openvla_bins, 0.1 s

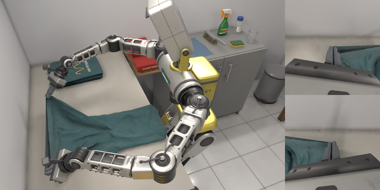R -514 3 1223, -51 86 4, -64 -41 65, 2. L -373 305 894, -75 41 52, 2 -77 63, 2. Base. Camera 1748, -1 -73 -68

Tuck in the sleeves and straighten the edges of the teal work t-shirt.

128 127 127 130 121 126 0 128 128 127 125 131 133 8 128 128 128
